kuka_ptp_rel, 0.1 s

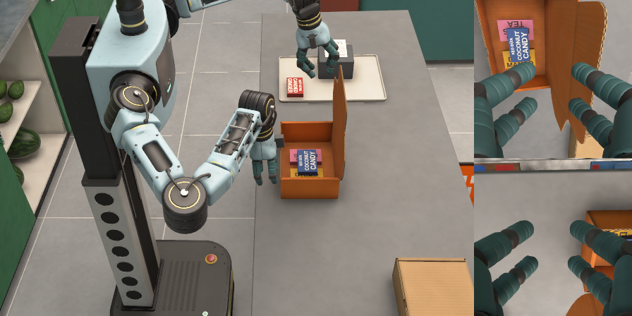R joints 61 59 -65 132 75 -98 -23, 378 -191 1032, 9 0 -100, 0 100 0, 30, tips 19 -24 131, 19 22 130, -19 22 130, -19 -22 130. L joints 100 19 -77 86 86 -101 -113, 516 38 1197, 23 0 -97, 97 1 23, 29, tips 19 23 131, 19 -22 131, -19 -23 131, -19 23 131. Torso joints 785. Base. Camera 420 -1233 2070, -8 72 -68, 100 6 -5

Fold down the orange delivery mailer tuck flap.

R: PTP_REL {A1 -0.60, A2 -3.13, A3 -1.95, A4 -2.15, A5 -4.76, A6 1.32, A7 0.65}
R: GRIP(31.6)
L: PTP_REL {A1 -0.08, A2 -1.95, A3 -0.36, A4 -3.96, A5 -0.61, A6 0.61, A7 -2.04}
L: GRIP(29.7)
